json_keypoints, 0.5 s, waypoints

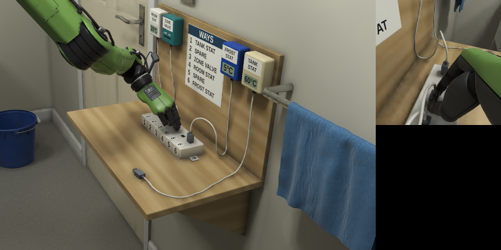R 272 -603 59, 20 -43 -88, -89 -45 1, 4, tips 17 33 124, 16 59 125, 7 45 62, -10 43 56. Camera -909 -534 621, 90 -8 -43, -6 -100 6
{"arm": {"points": [247.2, -552.0, 164.9, 282.1, -597.9, 59.0, 261.0, -608.4, 59.3], "thumb": [16.9, 33.4, 123.6], "index": [15.8, 59.2, 125.4], "middle": [6.7, 44.8, 62.4], "ring": [-10.1, 42.7, 55.8]}}

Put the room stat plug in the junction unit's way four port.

{"arm": {"points": [248.3, -554.7, 151.3, 281.7, -599.3, 44.6, 263.8, -608.3, 44.6], "thumb": [20.1, 69.0, 106.1], "index": [23.7, 22.9, 104.3], "middle": [6.6, 44.3, 63.0], "ring": [-10.1, 42.7, 55.7]}}
